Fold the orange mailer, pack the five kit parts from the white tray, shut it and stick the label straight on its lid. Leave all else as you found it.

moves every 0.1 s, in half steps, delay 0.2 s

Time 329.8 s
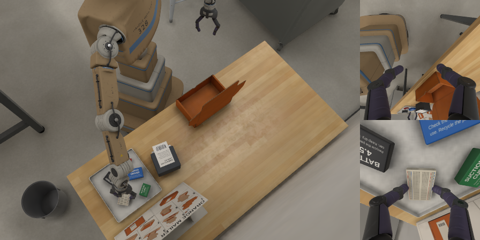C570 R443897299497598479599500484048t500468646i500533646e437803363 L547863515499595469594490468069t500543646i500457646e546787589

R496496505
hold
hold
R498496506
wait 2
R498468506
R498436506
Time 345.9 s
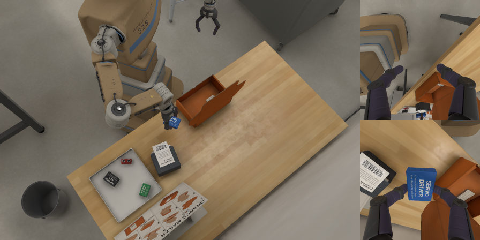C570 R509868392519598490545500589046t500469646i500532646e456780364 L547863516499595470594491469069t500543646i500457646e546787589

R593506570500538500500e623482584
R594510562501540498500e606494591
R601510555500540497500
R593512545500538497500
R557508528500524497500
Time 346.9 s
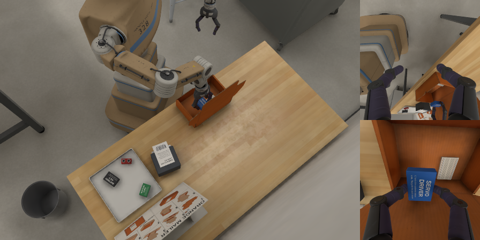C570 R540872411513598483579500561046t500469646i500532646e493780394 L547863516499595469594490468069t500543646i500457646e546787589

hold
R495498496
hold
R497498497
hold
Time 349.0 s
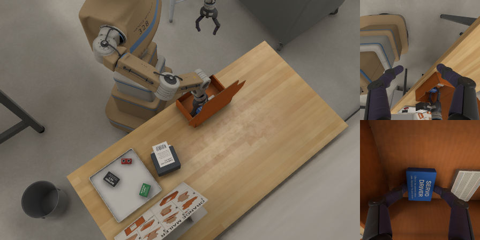C570 R540897410513598483579500561054t500465646i500535646e494797399 L547863516499595469594491468069t500543646i500457646e546787589

Ri500506500
Ri500504500
hold
Ri500501500
hold
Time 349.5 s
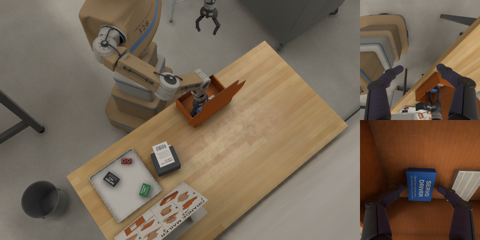C570 R540897410513598484579500561067t500459646i500543647e494797399 L547863516499595469594491468069t500543646i500457646e546787589

Ri500499501
Ri500498501
hold
Ri500497500
R496498499i500497500
Ri500496500
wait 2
R496472502i500497500
R495444503e502460491
R491414508
R479398509t500506500i500495500
R452416485500490500500t500510500
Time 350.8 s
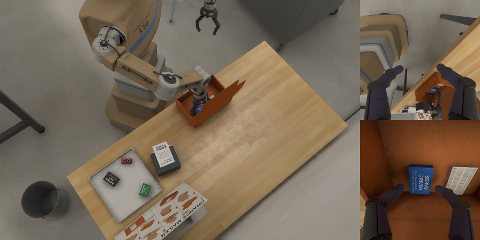C570 R539886411513598483579500562064t500459646i500539647e493789396 L547863516499595469594491468069t500543646i500457646e546787589

R424444456500480503500t500505500i500495500
R409468435500476503500t500505500i500495500
R404476428502474501500i500495500e410476415
R398480425502472501500t500505499i500494499e394478417
R401482428500472503500t500502500i500497500
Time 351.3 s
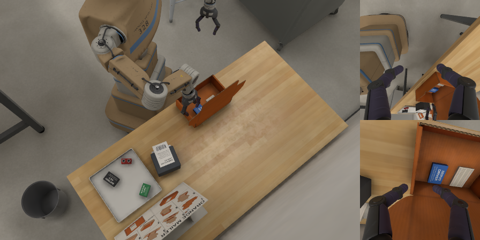C570 R518872398517598486565499576047t500468646i500532647e477779376 L547863516499595469594491468069t500543646i500457646e546787589

R402484429500472503500
R402488429500472503500
R401490428500472500500t500499500
R399492427500472500500
R401494428499472502500
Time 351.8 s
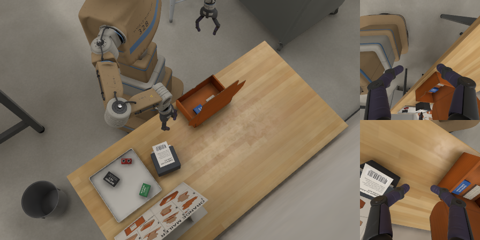C570 R492868378520598491543499590044t500470646i500530647e440779360 L547863516499595469594491468069t500543646i500457646e546787589

R401496428499472502500
R404500431499472502500
R404502431499472502500
R401506428499472502500e407530541
R404508431497472500500e429516537
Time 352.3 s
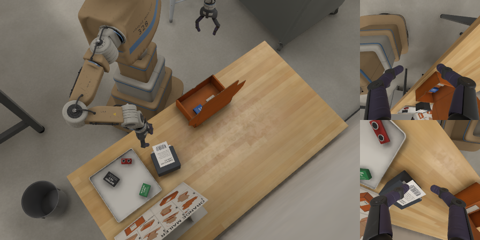C570 R468869360521598496520499598044t500469646i500530647e402786365 L547863515499595469594490468069t500543646i500457646e546787589

R404510431497470500500
R408510432499472502500
R443504459499484502500
R481500489
hold
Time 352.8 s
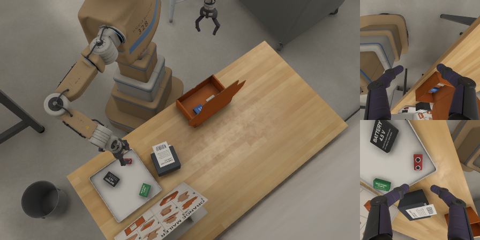C570 R445872343521598501498499600044t500469646i500530647e389788372 L547863515499595469594490468069t500543646i500457646e546787589

R500496503
R499502502
R499530502
R500558500
R500570500
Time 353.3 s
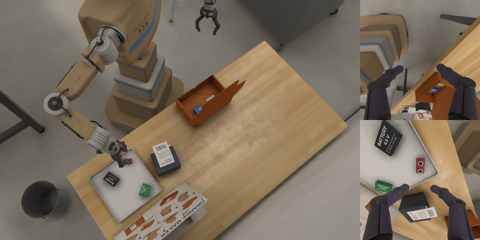C570 R445875343521598501497500600044t500469646i500530647e390788372 L547863515499595469594490468069t500543646i500457646e546787589

R499572502
R497560503
R496548502
R496538502e530492484
R497530503e529490485
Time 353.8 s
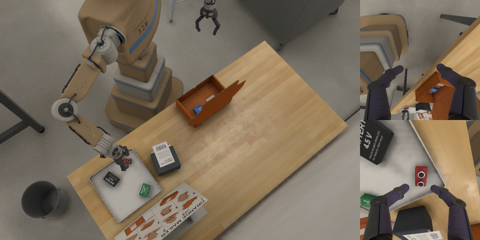C570 R445894342521598501497499600044t500469646i500530647e397788367 L547863515499595469594490468069t500543646i500457646e546787589

R499516504
hold
hold
Rt500505500i500495500
hold
hold
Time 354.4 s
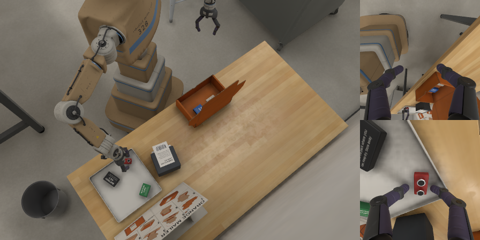C570 R445897342521598501497499600044t500469646i500529647e401787365 L547863515499595469594490468069t500543646i500457646e547787589

Rt500505500i500495500
Rt500505500i500495500
Ri500495500
Rt500505500i500495500
Rt500505500i500495500
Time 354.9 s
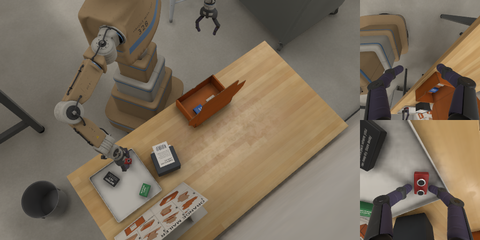C570 R445897342521598501497500600031t500477646i500524646e401787365 L547863515499595469594491468069t500543646i500457646e547787589

hold
Rt500502499i500497499
Rt500506497i500489496
Rt500511496i500482494
Rt500513495i500481493
hold
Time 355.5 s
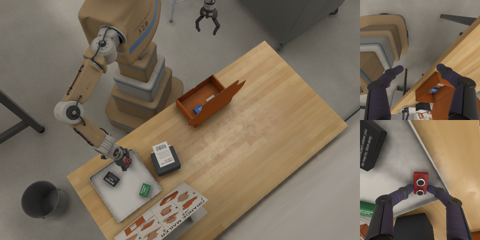C570 R445897342521598501497500600023t500480645i500520646e401787365 L547863515499595469594491468069t500543646i500457646e547787589

hold
R497472503
R497442503
R500410503t500511497i500484495
R505390507t500512496i500482494
R523404525500506500500
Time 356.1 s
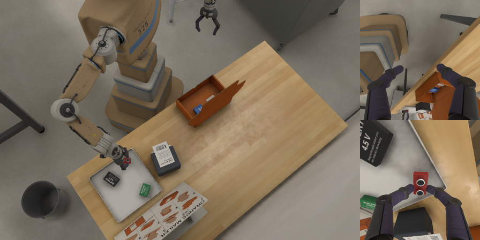C570 R445883342521598500498500600023t500480645i500520646e394786369 L547863515499595469594490468069t500543646i500457646e546787589

R547432546502512501500i500482493
R569458564502516501500
R583476579502520501500
R590482585500524500500
R587486586501524498500
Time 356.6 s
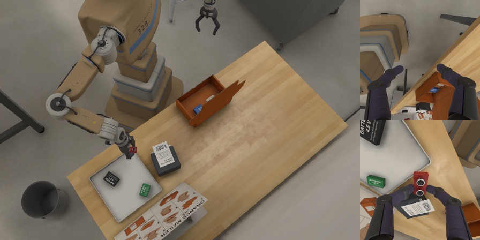C570 R461870357520598497512501599023t500481645i500520646e396784368 L547863515499595470594491468069t500543646i500457646e546787589

R589488587501524498500
R586490584503522500500
R586490584501524498500e640494478
R587492586501524498500e654486493
R589494587501524498500
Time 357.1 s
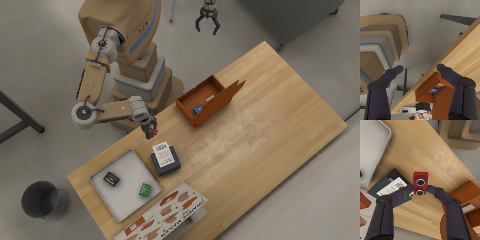C570 R486868380520598493533500594023t500481645i500520646e425784359 L547863515499595470594490468069t500543646i500457646e547787589

R587496586502524501500e664474533
R589496587502524501500e661460552
R589496584501524498500e646468570
R586500581500522497500e627488580
R586502584501522498500e616486592
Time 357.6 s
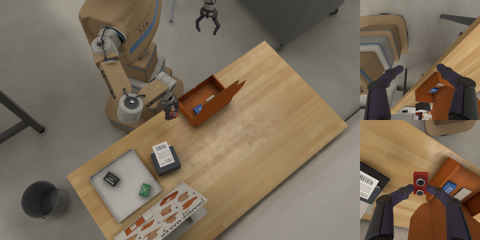C570 R508868400517598489551500586023t500481645i500520646e467776369 L547863516499595469594490468069t500543646i500457646e547788589

R587504586501524498500e604490600
R587504583500524497500
R586506581501522498500
R587508583501522498500
R586510581500522497500
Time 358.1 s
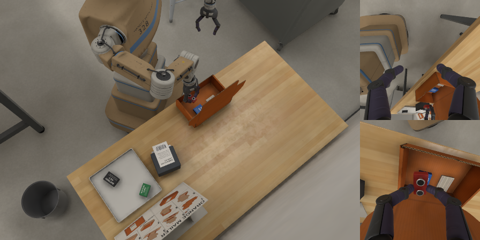C570 R532870423514598486569500572023t500481645i500520646e494776396 L547863516499595469594490469069t500543646i500457646e546787589

R578510575500520497500
R546504548500512497500
R514500515
R497498497t500510497i500485495
R495498496501500498500t500506498i500491497
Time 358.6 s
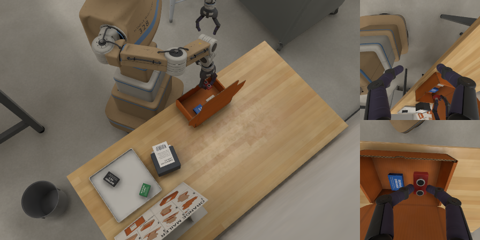C570 R548872438513598483579500561023t500481645i500520646e502781419 L547863516499595469594491469069t500543646i500457646e547787589

R497502497t500505499i500493498
R498530499
R498558499
R497570497t500506498i500492498
R496570499t500508497i500489496
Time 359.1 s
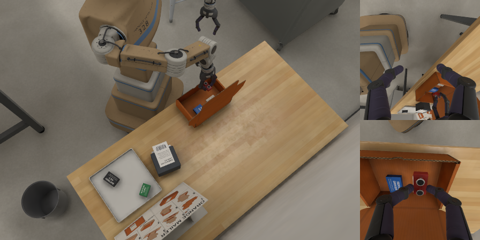C570 R548881438513598484579500561024t500480646i500520646e502786420 L547863516499595469594491469069t500543646i500457646e546787589

R496562499t500509497i500487496e499542523
R496550499t500510496i500485495e499532523
R496540499t500511496i500483494e499532520
R497528497t500509497i500487496e498530514
R497514497t500503499i500495499e499520510
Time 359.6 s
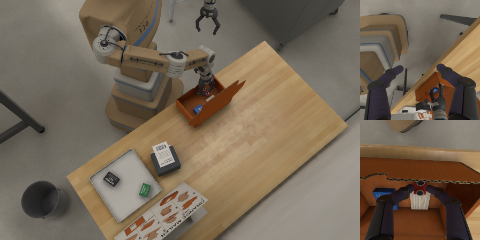C570 R548896438512598484579500561023t500481646i500520646e502797425 L547863516499595469594490468069t500543646i500457646e546787589

Rt500499500i500501500e500510506
Rt500496500i500504500
Rt500495500i500506500
Rt500491500i500508500
Rt500490501i500509501
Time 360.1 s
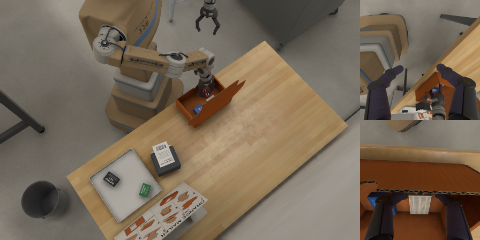C570 R548898438513598484579500561029t500478645i500523646e501799425 L547863516499595469594491468069t500543646i500457646e546787589

Rt500491501i500508501
Rt500493501i500507501
hold
Ri500503501
Rt500505499i500493499
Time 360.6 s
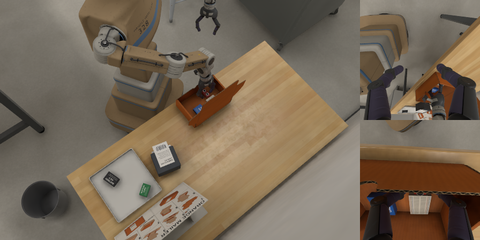C570 R548897438513598484579500561044t500469646i500529646e501799425 L547863516499595469594490468069t500543646i500457646e546787589

Rt500511498i500485497
R496494499t500515496i500479494
R496470499t500512497i500484495
R496438499t500490502i500514503
R496406499t500485502i500520503
R487388494t500483502i500522503
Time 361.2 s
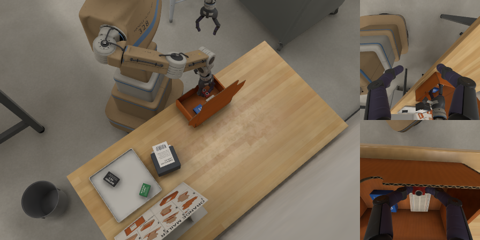C570 R548889438513598484579499562031t500474645i500522645e502794422 L547863516499595469594491468069t500543646i500457646e546787589

R452410467499504502500t500493501i500509501e492434438
R414448437499508502500t500501500i500500499e475442410 Le500504500
R397470420500514503500i500496500e461452401
R400476411500516503500i500497500e455458408
R406482406500520503500e447466412
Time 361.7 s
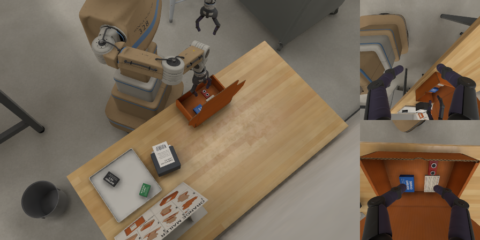C570 R531872424513598482583499556053t500465646i500535647e497778402 L547863516499595469594491468069t500543646i500457646e546788589

R412482403500522503500i500499500
R416488396500524503500
R421490393500524503500
R425492391500524503500
R429494392502526501500e406498435
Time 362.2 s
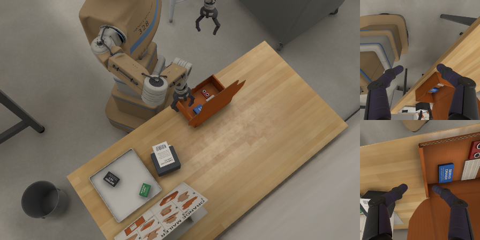C570 R511869400509598481592499540051t500466646i500534647e478772378 L547863516499595469594491468069t500543646i500457646e546788589

R435494389500526500500
R439496387499526502500
R440498385499526502500
R442500387499526502500
R447500386497528500500
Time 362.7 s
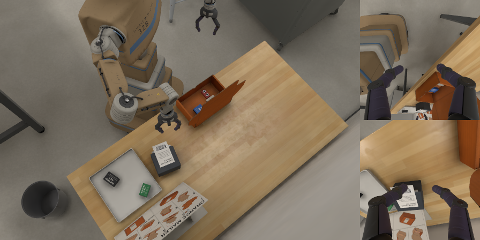C570 R494868369504598480599500517051t500466646i500534647e450774362 L547863516499595469594490468069t500543646i500457646e546788589

R450500386497528500500
R450502383497528500500
R450502380497528500500
R453502383497526500500
R456504383497528500500
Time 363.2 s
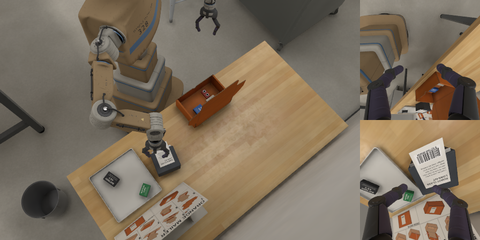C570 R479870333497598480599500488051t500466646i500534647e434778359 L547863515499595469594490468069t500543646i500457646e546788589

R460504387497528500500
R465502391497526500500
R478500428496516499500
R494498474
hold
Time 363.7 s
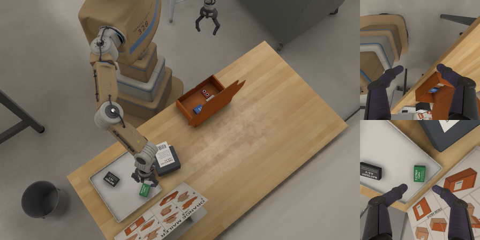C570 R470872308494598481595500468051t500466646i500534647e442782360 L547863515499595470594490468069t500543646i500457646e546788589

hold
hold
hold
R500496506
R501494508
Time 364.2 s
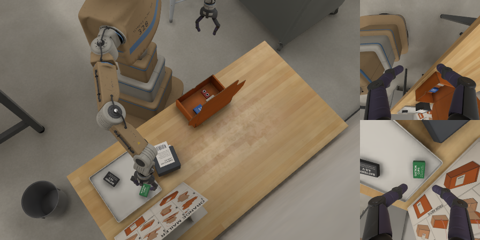C570 R470872308494598480595500468051t500466646i500534647e442782360 L547863515499595469594491468069t500543646i500457646e546788589

hold
hold
R499502504
R497528503
R497556500
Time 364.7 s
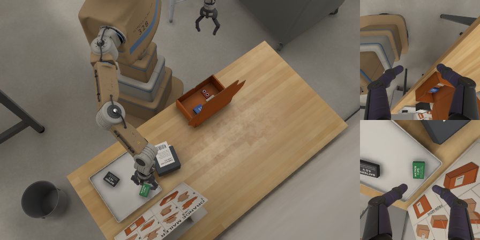C570 R470873308494598480595500468051t500466646i500534647e442782360 L547863515499595469594490468069t500543646i500457646e546788589

R497570500
R496570502
R496558502
R497548503
R497538503
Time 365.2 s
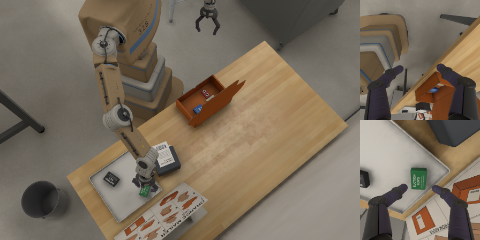C570 R469891308493598480595500468051t500466646i500534647e448793362 L547863515499595469594490468069t500543646i500457646e546788589

R497528503500498500500
R499514504
hold
hold
Rt500505500i500495500
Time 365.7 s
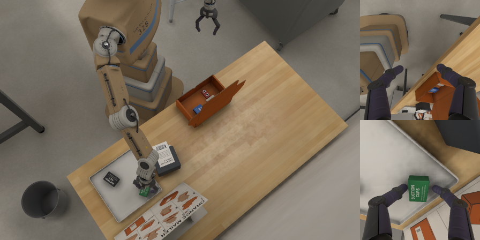C570 R470897308493598481595500469051t500466646i500534647e452800364 L547863515499595469594490468069t500543646i500457646e546788589

hold
Rt500505500i500495500
Rt500505500i500494500
Rt500505500i500494500
Rt500505500i500494500
Rt500502499i500496499
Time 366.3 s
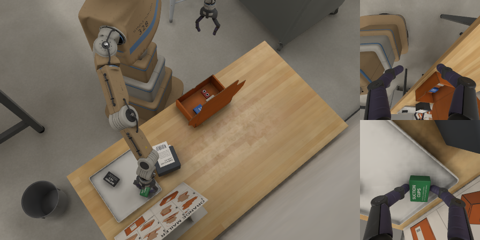C570 R470897308493598481595500469039t500472646i500527647e451800364 L547863515499595469594490468069t500543646i500457646e546788589

Rt500507498i500489497
Rt500512496i500481494
Rt500514496i500480493
Rt500515496i500480493
Ri500480493
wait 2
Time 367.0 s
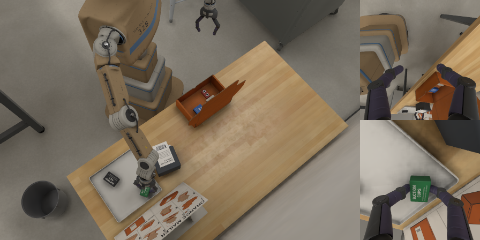C570 R470897308493598481595500469034t500474646i500525647e451800364 L547863515499595469594490468069t500543646i500457646e546788589

hold
hold
R497494503
R495494503
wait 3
R499472504
R499444504
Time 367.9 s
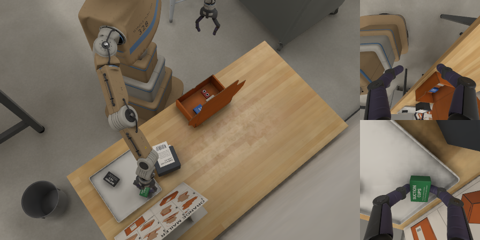C570 R469896308493598481595500469034t500474646i500525647e451799364 L547863515499595469594491468069t500543646i500457646e546788589

R497412503
R498396509
R505406531500498500500
R516430556500492500500
R526458583502488501500
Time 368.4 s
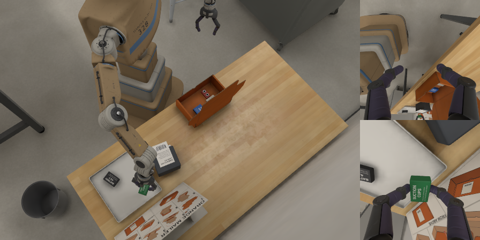C570 R470874311495598480596499471034t500474646i500525647e440784360 L547863515499595469594491468069t500543646i500457646e546788589

R533478602502484501500
R537486613502482501500
R538488615502482501500
R541490612502480501500
R543490613503480500500
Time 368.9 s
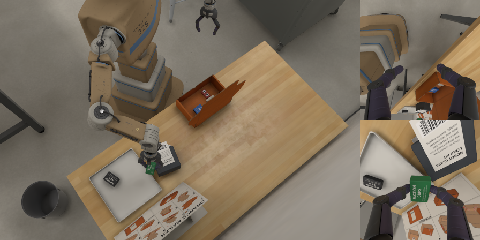C570 R479869335497598478599500484034t500474646i500525647e433781359 L547863515499595469594491468069t500543646i500457646e546788589

R541492612503480500500e551482505 Le501498498
R541494612502478501500e567470510
R542492610502478501500e582472518
R547494611503478503500e588478523
R547496609503478500500e592484531
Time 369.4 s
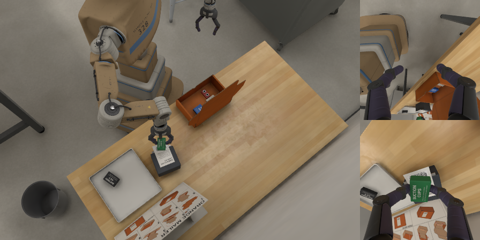C570 R492867368502598478600500507034t500474646i500525647e447776361 L547863515499595470594491468069t500543646i500457646e546787589

R548498607503476500500e595480542
R551498607503474500500e596480551
R553500604502474501500e595490561
R556500604500472500500
R557504599501472498500
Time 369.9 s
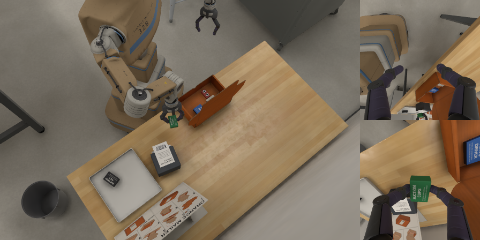C570 R505868393506598479596500527034t500474646i500525647e473771374 L547863516499595469594490469069t500543646i500457646e546787589

R560506596501470498500
R564510594500468500500
R568514590500466500500e560514581
R564516582501468498500e548514576
R539508550501480498500
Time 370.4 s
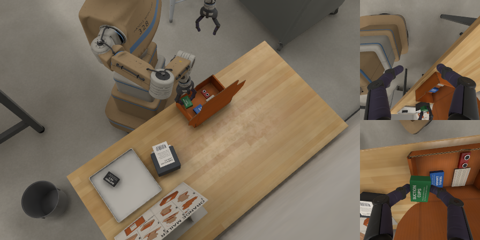C570 R525871422511598482583501556034t500474646i500525647e492774394 L547863516499595469594491468069t500543646i500457646e546787589

R513500516501492498500
hold
hold
R497498497501500498500
hold
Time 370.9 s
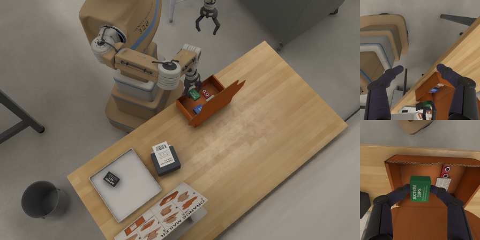C570 R528872426513598483579500561034t500474646i500525647e496775400 L547863516499595469594490468069t500543646i500457646e546787589

R496514499
R497544497
R497566497
R498572499
R498566499
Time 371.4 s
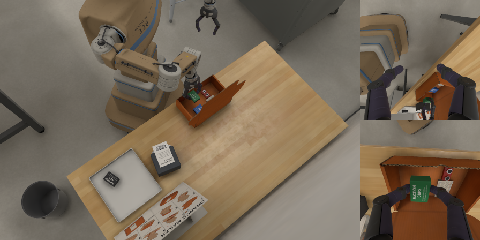C570 R528881426512598484579500561034t500474646i500525647e496782401 L547863516499595469594490469069t500543646i500457646e546787589

R497556500
R496546499e502532513
R496534499e504520514
R497520500t500507498i500490497e500514506
R497506500t500501500i500499500
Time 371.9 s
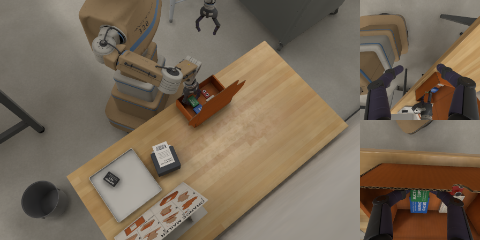C570 R528896426512598483579500561034t500474646i500525647e497792404 L547863516499595469594490468069t500543646i500457646e546787589

Rt500498500i500502500
Rt500496500i500504500
Rt500494500i500505500
R498498499i500505500
Ri500503500
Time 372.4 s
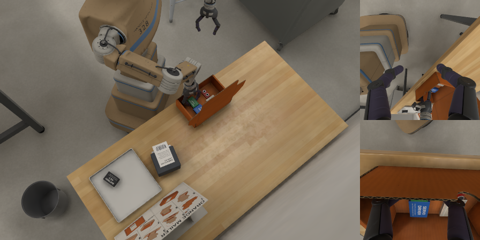C570 R528897426513598484579500561044t500469646i500530647e497793404 L547863516499595469594490468069t500543646i500457646e546787589

Rt500499500i500501500
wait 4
R498498496
R497498495
hold
hold
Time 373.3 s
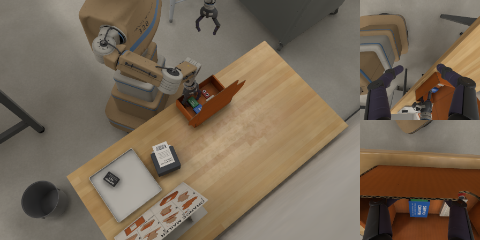C570 R528897425513598484579500561048t500467646i500532647e497793403 L547863516499595469594491468069t500543646i500457646e546787589

R498472499
R498442499
R497412500
R491396495t500495500i500506500
R462416465499496502500t500492500i500508500e474438454
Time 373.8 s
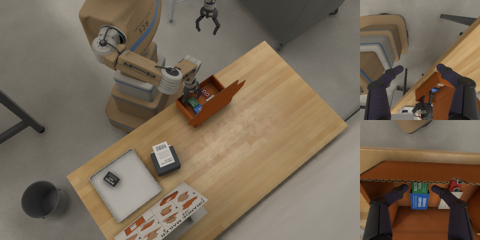C570 R528883425514598484579499561048t500467646i500532647e496785401 L547863516499595469594491468069t500543646i500457646e546787589

R432452431499494502500e453454428
R415474414502494501500
R411480410500494503500
R411482410499492502500
R410484412499492502500
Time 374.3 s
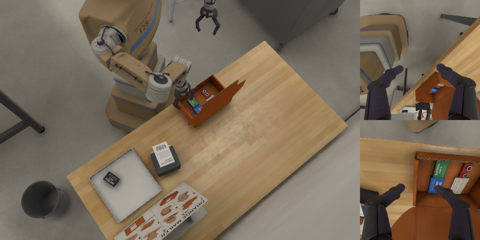C570 R512873408514598484576499565063t500460646i500539647e482774381 L547863516499595469594491468069t500543646i500457646e546787589

R410484412499492502500
R411486413500492503500
R412488412502494501500
R414490413500494500500
R412492412497492500500
